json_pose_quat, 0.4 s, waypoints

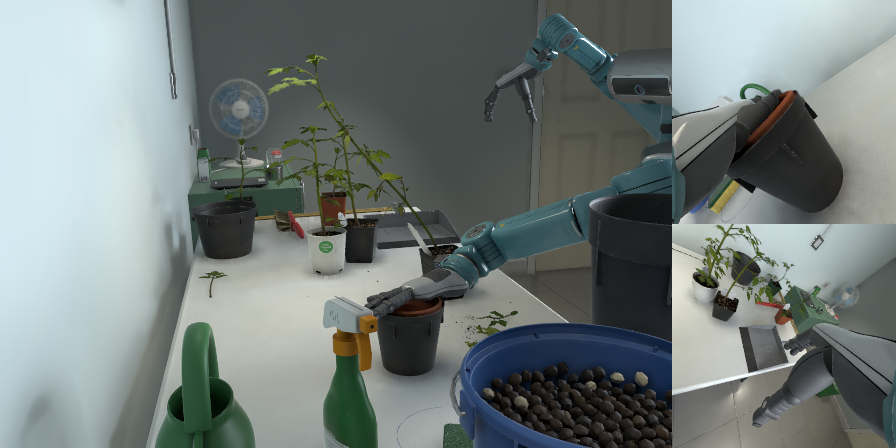R 537 13 353, 0 0 -100, 100 0 0, 96, tips 15 -12 123, 21 106 124, 4 106 125. L 399 703 51, 13 43 -89, -18 -87 -45, 29, tips 56 -104 74, 27 -143 97, 4 -154 102. Camera -123 1473 484, 63 -74 -24, -77 -64 -4
{"right": {"position": [0.537, 0.013, 0.353], "rotation": [0.001, -0.707, -0.707, -0.001], "gripper": 0.096, "thumb": [0.015, -0.012, 0.123], "index": [0.021, 0.106, 0.124], "middle": [0.004, 0.106, 0.125]}, "left": {"position": [0.399, 0.703, 0.051], "rotation": [0.228, -0.967, 0.103, -0.045], "gripper": 0.029, "thumb": [0.056, -0.104, 0.074], "index": [0.027, -0.143, 0.097], "middle": [0.004, -0.154, 0.102]}}

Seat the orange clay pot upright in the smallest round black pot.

{"right": {"position": [0.539, 0.015, 0.352], "rotation": [0.000, -0.707, -0.707, 0.000]}, "left": {"position": [0.397, 0.703, 0.047], "rotation": [0.231, -0.967, 0.107, -0.031], "gripper": 0.032, "thumb": [0.056, -0.101, 0.079]}}
